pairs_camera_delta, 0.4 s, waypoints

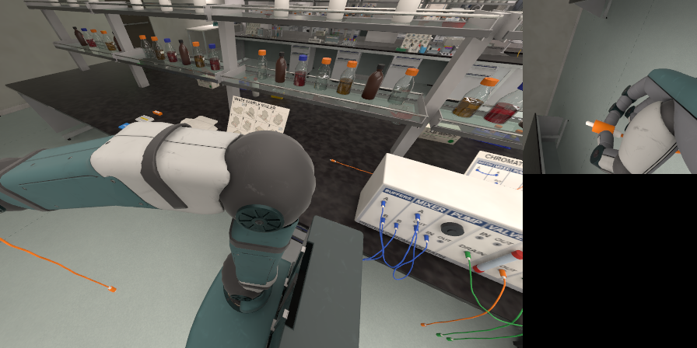R -578 38 282, -91 26 -33, -37 -14 92, 1, tips 18 34 106, 20 56 108, 6 45 63. Base. Head -66 46. Camera 1559, 0 -70 -72

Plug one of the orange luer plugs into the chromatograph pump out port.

position x=+2 y=+0 z=-1 rotation rx=+0.0 ry=-0.2 rz=+0.0 grip=-1 thumb thumb_x=+2 thumb_y=+8 thumb_z=-4 index index_x=+1 index_y=-8 index_z=-4 middle middle_x=+0 middle_y=+0 middle_z=+0 | base forward=-52 left=+0 turn_left=-0.7 | head pan=+0.1 tilt=+0.0
